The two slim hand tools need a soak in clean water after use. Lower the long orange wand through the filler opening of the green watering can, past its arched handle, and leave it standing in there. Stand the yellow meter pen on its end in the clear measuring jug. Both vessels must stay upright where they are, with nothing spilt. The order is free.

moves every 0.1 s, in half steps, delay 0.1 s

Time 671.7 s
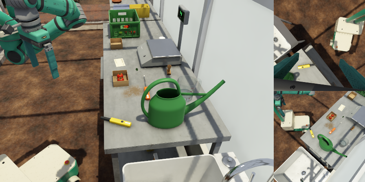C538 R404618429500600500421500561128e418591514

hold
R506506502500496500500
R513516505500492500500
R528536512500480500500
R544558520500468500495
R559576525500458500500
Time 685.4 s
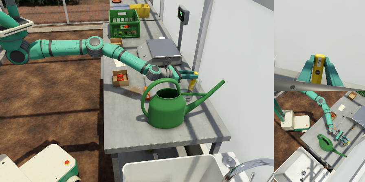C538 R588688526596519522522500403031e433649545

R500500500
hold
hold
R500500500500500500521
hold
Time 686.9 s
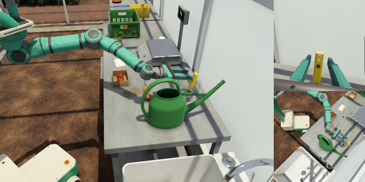C538 R577685523595523522522505403052e431640556

R446472496533508539503
R444480497534512543500
R439486498533514545503e480438510
R437494499531514545500e483462519
R435504498529518544500e486476521
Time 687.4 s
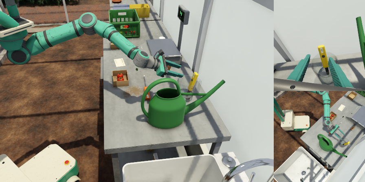C538 R562679522585547524505538408058e426617559

R434510500527520543500e489486519
R434522502527522543505e491488514
R435530498525524543500
R438536502523526544504
R441542505522528546500
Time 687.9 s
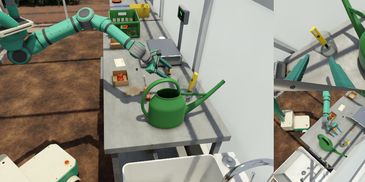C538 R544683522567570525470556422063e423612564

R442548503520530545503
R442552501516532544500
R446554502514534545503
R453558503511536546500
R455562501509538546503
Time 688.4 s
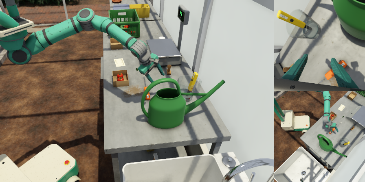C538 R529696523541588523429547447073e423615564

R457562502508540545500
R461562501504540542500
R466564501501538540500
R469562504500532536500
R474558502499526527500
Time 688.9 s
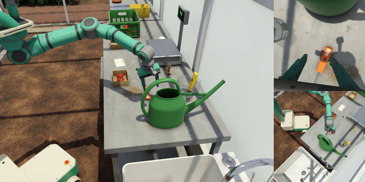C538 R518712523511598518403514479076e428627559

R482546502499516516500
R491530501499508508500
R496516499
R499506502
hold
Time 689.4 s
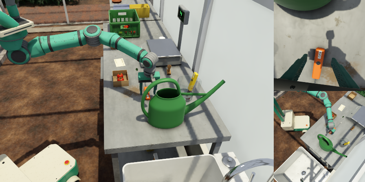C538 R513723523499599517400500493076e430636556

hold
hold
R502508501501500498494
R501518503501500498486
R501528504
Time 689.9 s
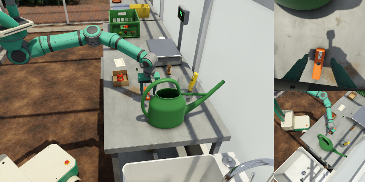C538 R514725523499598517400501493062e430636556

R501530504
R499524502
R499514502
R499506502
hold
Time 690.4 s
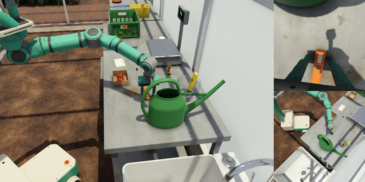C538 R514730524499598517400501493062e431639557

hold
R500498500500502500460
R500500500500502500460
R500500500500500500460
hold
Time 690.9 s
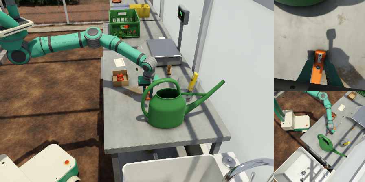C538 R513730524500598517400501493031e430639557

R500498500
R500492500
R498480499
R496458499497500501500
R494438498492500499500
R493416495482498498500
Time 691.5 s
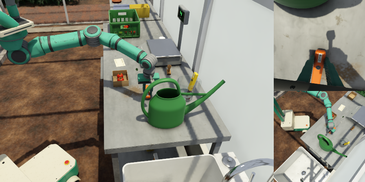C538 R513724524500599516400501494031e430637558

R492400493472496496500
R494388487463496496500
R495382485457496496500
R495378483455496495500
R497376484454496492500
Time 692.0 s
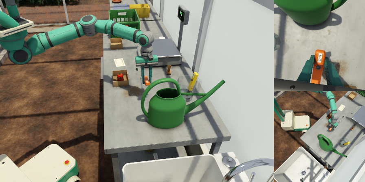C538 R511696521504599486401503490031e423626573

R498376480454496492500
R498376482455498495500
R500376481455498495500
R503374480455496495500
R505374480453496494500e483500524
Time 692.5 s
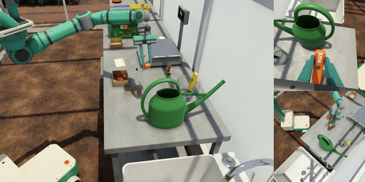C538 R511663516511584448401504485031e415623586

R505372479454496492500
R509372480456496493500
R511372474456496493500
R514372473456496493500
R518372472454496492500
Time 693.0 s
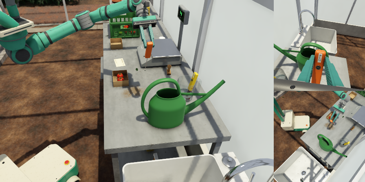C538 R513629510518556419402503480031e413624590

R526380467453498494500
R536390464453496494500
R549422458454496492500
R560460455454496492500
R563508458458496494500
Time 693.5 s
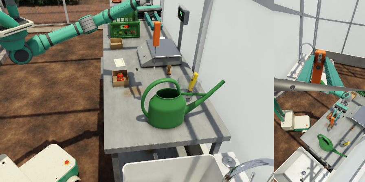C538 R523602501523517404403500477031e418629582

R554540466463496496500
R541556478473496497500
R529554485484498497500
R515540493492498497500
R508524496
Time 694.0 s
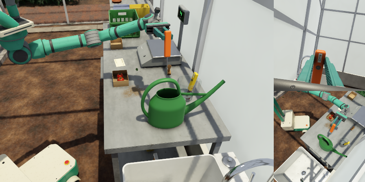C538 R534613494525492404403497475031e425648573

R502510501
hold
hold
R500498500
R500500500
R501508498497500501500
